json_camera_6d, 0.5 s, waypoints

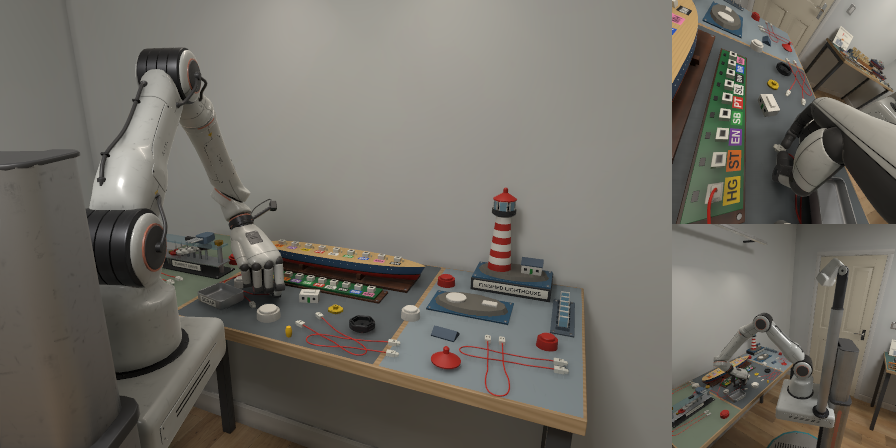R -173 189 1231, 7 94 32, 55 24 -80, 0, tips 25 52 155, 26 80 156, 9 64 89, -14 61 80, -31 60 72. Base. Camera 534, -2 -96 -29
{"arm": {"position": [-0.173, 0.189, 1.231], "rotation": [0.834, -0.228, 0.502, 0.548, 0.235, -0.803], "gripper": 0.000, "thumb": [0.025, 0.052, 0.155], "index": [0.026, 0.080, 0.156], "middle": [0.009, 0.064, 0.089], "ring": [-0.014, 0.061, 0.080], "little": [-0.031, 0.060, 0.072]}, "base": [0.000, 0.000, 0.000]}

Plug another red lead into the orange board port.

{"arm": {"position": [-0.172, 0.193, 1.232], "rotation": [0.834, -0.229, 0.501, 0.547, 0.236, -0.803], "gripper": 0.000, "thumb": [0.025, 0.056, 0.153], "index": [0.027, 0.075, 0.154], "middle": [0.009, 0.063, 0.090], "ring": [-0.015, 0.061, 0.079], "little": [-0.031, 0.059, 0.073]}, "base": [0.000, -0.001, 0.000]}
